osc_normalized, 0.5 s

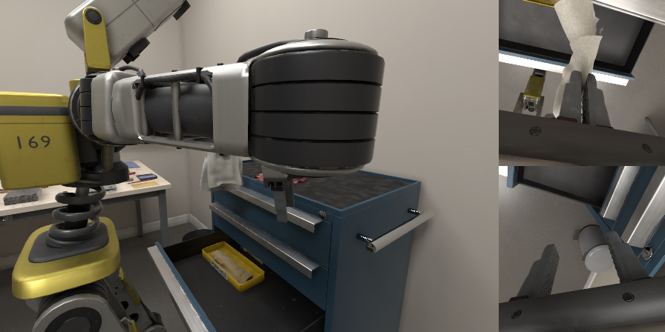R 348 -269 420, 17 1 -98, 83 54 15, 56. L 349 18 508, 3 -8 -100, 5 -100 8, 4. Base. Camera 8 -626 614, 55 81 -20, 83 -56 0

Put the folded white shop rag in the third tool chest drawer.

[0.000, 0.000, 0.000, 0.000, 0.000, 0.000, -0.02, -0.088, -0.269, -0.401, -0.039, 0.031, -0.019, 0.98, 0.000, 0.000, 0.000]
